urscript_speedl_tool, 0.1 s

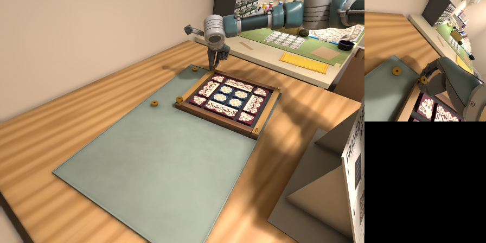R 148 469 896, 1 100 4, 41 -4 91, 16, tips 16 29 124, 24 59 126, 7 61 125, -10 43 56, -22 42 50. Base. Camera 522, 2 66 75, 100 -3 0

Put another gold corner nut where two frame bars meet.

speedl(in_tool([0.002, -0.002, 0.010, -0.02, -0.05, 1.41]), a=5)
rq_move(253)
set_thumb([0.000, 0.000, 0.000])
set_index([0.000, 0.000, 0.000])
set_middle([0.000, 0.000, 0.000])
set_ring([0.000, 0.000, 0.000])
set_little([0.000, 0.000, 0.000])
set_base([0.000, 0.000, 0.00])
